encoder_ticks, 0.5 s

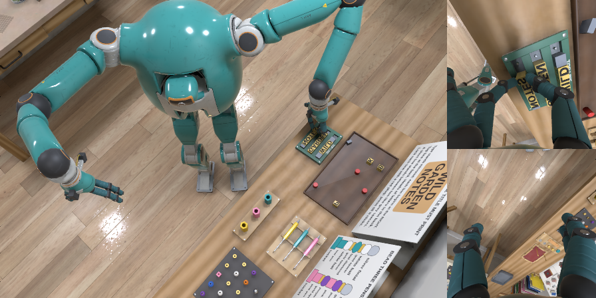R joints 98 56 -59 74 -84 110 132, 529 -228 339, 0 0 -100, 0 100 0, 126, tips 0 -75 146, 12 74 147, -12 74 147. L joints 40 121 -84 137 -113 37 66, 173 467 40, 5 5 -100, 91 41 6, 56, tips 0 15 145, 12 -104 128, -12 -13 148. Torso joints 485. Base. Camera 910 274 1361, -45 -11 -89, 0 99 -12
3166,2680,1373,2886,1093,3295,3546,126,0,-75,146,12,74,147,-12,74,147,2501,3421,1089,3611,766,2465,2796,56,0,15,145,12,-104,128,-12,-13,148,485,0,0,2048

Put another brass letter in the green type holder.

3166,2680,1373,2886,1093,3295,3546,126,0,-75,146,12,74,147,-12,74,147,2503,3407,1099,3579,859,2470,2715,42,0,10,143,12,-103,128,-12,-5,145,485,0,0,2048
